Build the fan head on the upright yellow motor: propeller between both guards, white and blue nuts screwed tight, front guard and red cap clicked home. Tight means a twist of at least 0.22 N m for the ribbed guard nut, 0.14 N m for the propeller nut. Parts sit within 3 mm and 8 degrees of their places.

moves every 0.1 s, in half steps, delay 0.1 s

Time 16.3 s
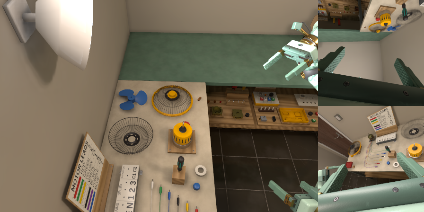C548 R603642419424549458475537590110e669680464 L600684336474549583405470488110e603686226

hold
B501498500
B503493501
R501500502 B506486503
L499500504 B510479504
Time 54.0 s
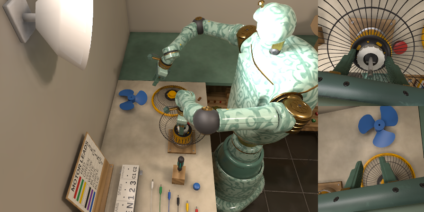C548 R489737510458591499498500600037e555686569 L529756443501600501505499600066e541665381

L502500499501392502500
L503500501501392502500
L501500502501392502500
L500500500501392502500
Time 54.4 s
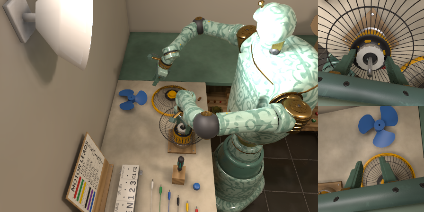C548 R489737510458591499498500600037e555686569 L529756443501600501430500572066e541669379

L502500499501392502500
L503498501501390502500
L501498502501392502500
L500500500501392502500
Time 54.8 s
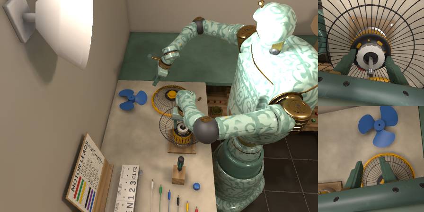C548 R489737510458591499498500600037e555686569 L529756443501600500400501498066e541674378

L502500499501392502500
L502500499501392502500e505534490
L503500501501392502500
L503500501501392502500
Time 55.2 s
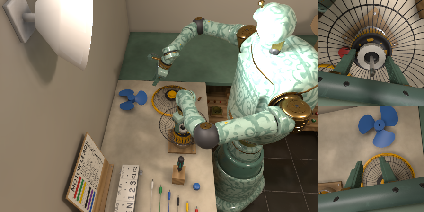C548 R489737510458591499498500600037e555686569 L529756443500600500426501433066e542679376

L503500501501392502500
L501498502500392500500
L500498500500392500500
L502500499501392502500
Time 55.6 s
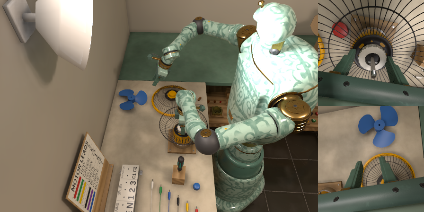C548 R490737510458591499498500600037e555686569 L529756443501600500498500400066e543685375

L503500501501392502500
L501500502501392502500
L501500502500392500500
L503500501500392500500
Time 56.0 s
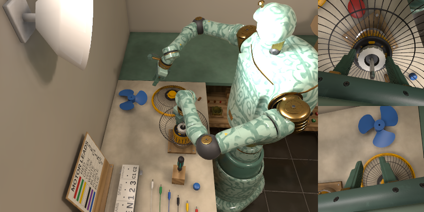C548 R490737510458591499498500600037e555686569 L529756443501600501579500438066e546694374

L502500499498392501500
L502500499499392503500e507518502
L503500501501392502500
L501498502501392502500
